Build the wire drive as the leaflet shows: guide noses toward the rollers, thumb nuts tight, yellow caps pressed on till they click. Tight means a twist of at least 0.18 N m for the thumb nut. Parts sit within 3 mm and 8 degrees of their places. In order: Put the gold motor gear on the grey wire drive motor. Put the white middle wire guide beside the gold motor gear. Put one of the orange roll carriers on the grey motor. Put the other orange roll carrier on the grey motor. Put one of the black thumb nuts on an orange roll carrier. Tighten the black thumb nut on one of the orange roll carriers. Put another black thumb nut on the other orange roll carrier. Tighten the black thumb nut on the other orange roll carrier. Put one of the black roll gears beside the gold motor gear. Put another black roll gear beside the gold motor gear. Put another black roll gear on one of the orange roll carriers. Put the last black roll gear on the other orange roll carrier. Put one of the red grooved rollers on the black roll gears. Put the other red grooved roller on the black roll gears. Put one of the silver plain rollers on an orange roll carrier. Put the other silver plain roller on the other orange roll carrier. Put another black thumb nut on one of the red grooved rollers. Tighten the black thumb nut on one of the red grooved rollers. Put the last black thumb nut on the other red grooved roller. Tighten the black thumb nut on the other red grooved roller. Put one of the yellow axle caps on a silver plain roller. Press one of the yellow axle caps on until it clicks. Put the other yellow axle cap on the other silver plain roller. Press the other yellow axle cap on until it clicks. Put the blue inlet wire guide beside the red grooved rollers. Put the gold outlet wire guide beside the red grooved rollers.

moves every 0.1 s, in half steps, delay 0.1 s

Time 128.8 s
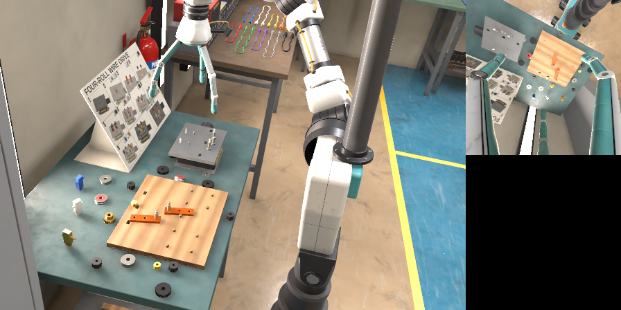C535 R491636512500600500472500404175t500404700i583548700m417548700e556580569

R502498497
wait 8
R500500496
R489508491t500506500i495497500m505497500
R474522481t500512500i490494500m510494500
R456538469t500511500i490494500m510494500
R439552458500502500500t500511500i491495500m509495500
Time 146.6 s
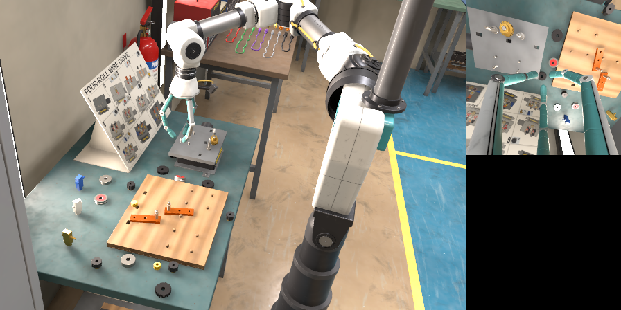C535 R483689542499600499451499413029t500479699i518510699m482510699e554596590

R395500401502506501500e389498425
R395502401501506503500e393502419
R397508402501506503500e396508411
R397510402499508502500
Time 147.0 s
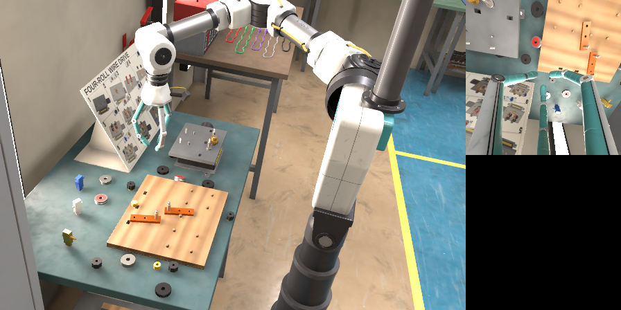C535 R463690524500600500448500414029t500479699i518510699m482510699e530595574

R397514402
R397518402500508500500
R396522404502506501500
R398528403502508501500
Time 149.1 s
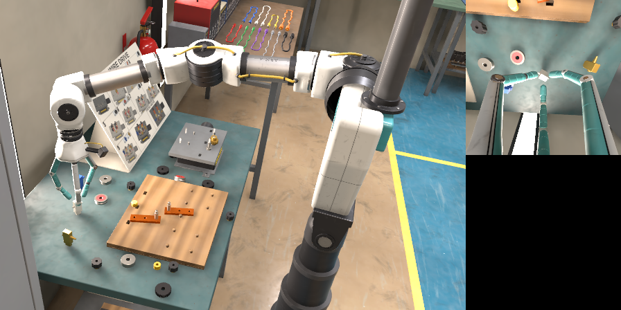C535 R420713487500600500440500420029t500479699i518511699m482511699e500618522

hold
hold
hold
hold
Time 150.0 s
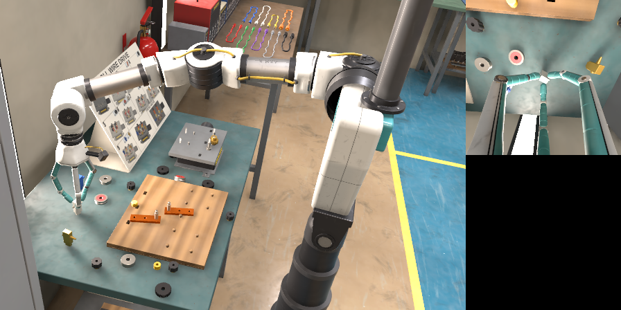C535 R420715487500600501441500420019t500485699i515508699m486508699e500620521

Rt500505500i497498500m503498500
Rt500505500i497498500m503498500
Rt500501500i496498500m504498500
Rt500502499i497499499m503498499
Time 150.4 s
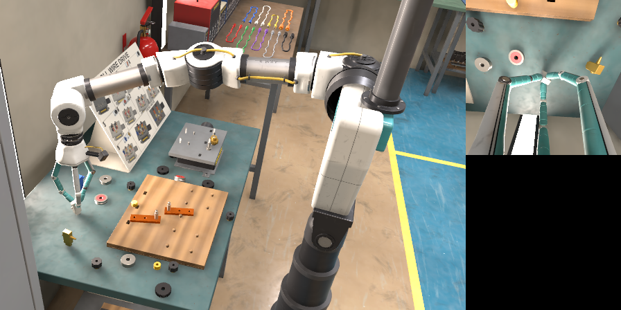C535 R420715487500600501441500420012t500491700i512507699m488507700e500620521

Rt500507497i491495496m509495496
Rt500512495i486492494m514493494
Ri485492494m515492494
hold
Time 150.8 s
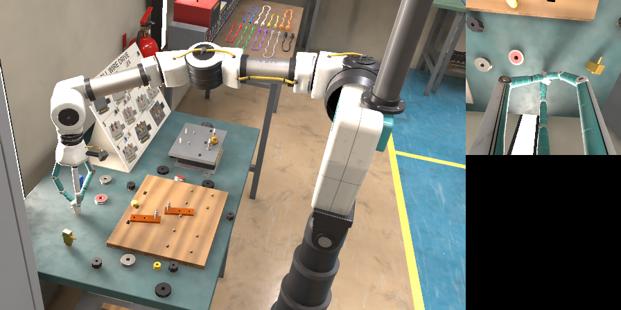C535 R420715487500600500441500420008t500493698i511506699m490506699e500620521

hold
R511484505t500509497
R522472517
R545460541499496502500
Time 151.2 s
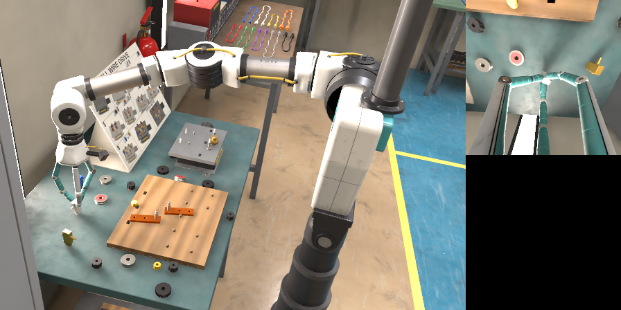C535 R421714487500600501441500419008t500493698i511506699m490506699e500619521

R567458565497492501500
R586458584496486500500
R597458594496484500500
R602460597496482500500i485493494m515493494
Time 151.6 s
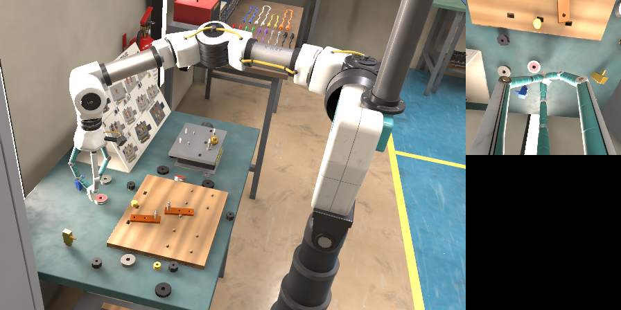C535 R433707500499600499446498416008t500493698i511506699m490505699e507609546

R604462596497482501500
R604462596496482500500
R604464596497482501500e594468613
R603466598496482500500e599470605
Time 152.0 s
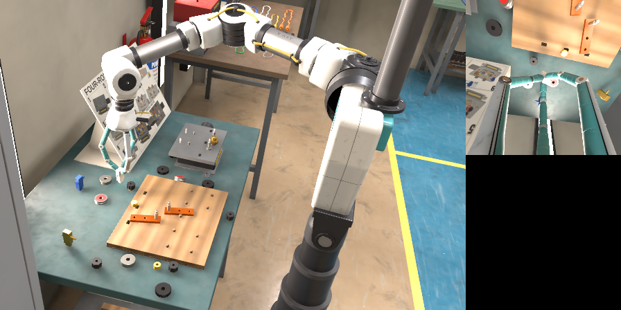C535 R448702514497600497453496412008t500494698i511506699m490506699e518604562

R603468598498482499500e604476596
R603468598497482498500
R606472597498482499500
R605470599497482501500
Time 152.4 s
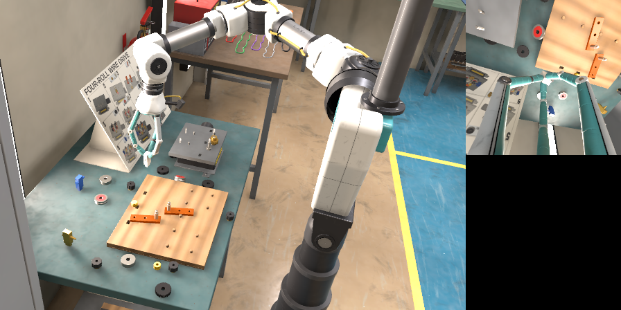C535 R464697530497600495463494407008t500494698i511506699m490506699e535600579

R605474599497482501500
R605476599497482501500e638504566
R603480598497482501500t500508498i484493494m516494494e638510556
R603484598497482501500e643512547
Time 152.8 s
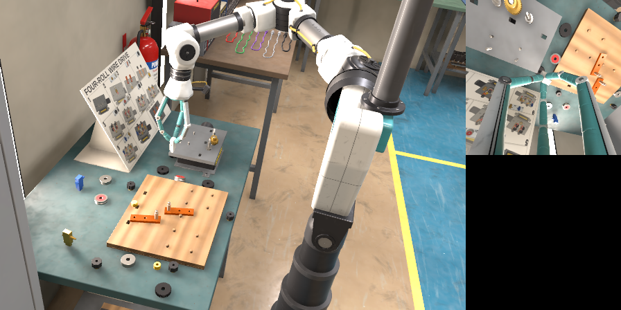C535 R484693549496600492474492404008t500494698i511506699m490506699e563600594

R604490596497482501500
R597500589497484501500
R585508579497486501500
R563520557
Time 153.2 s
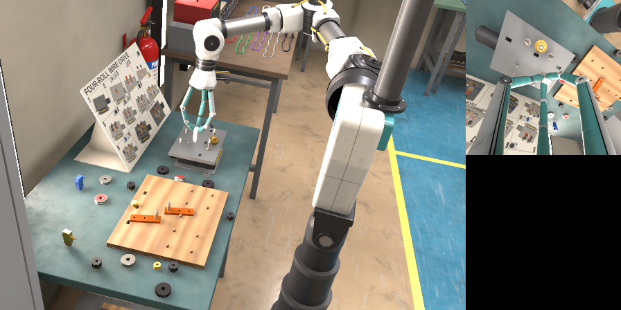C535 R498692563496599490482490402008t500494699i511506699m490506699e580602599

R543526537500494500500
R521522519t500508497i483494494
R510512507
hold
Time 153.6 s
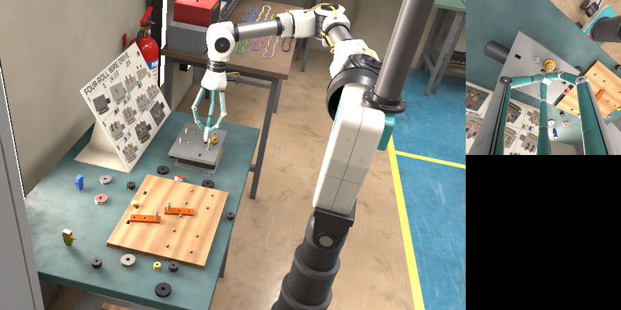C535 R505696569496599490486489402008t500494699i511506699m490506699e591606600

hold
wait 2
R500498500498496499500
R499498502495492497500
R501502503
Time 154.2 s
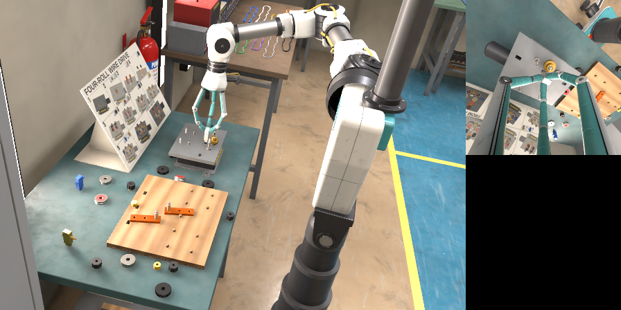C535 R505697570497599489487489402008t500494699i511506699m490506699e591606600

R502506501
R501508498
R502508497
R499510497
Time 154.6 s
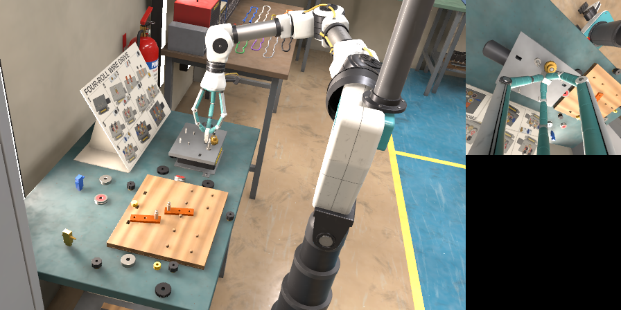C535 R505698570498599487489487401008t500494699i511506699m490506699e591606600

R501510498
R502514497t500507498i483493493m517494493
R501498498
R502498497
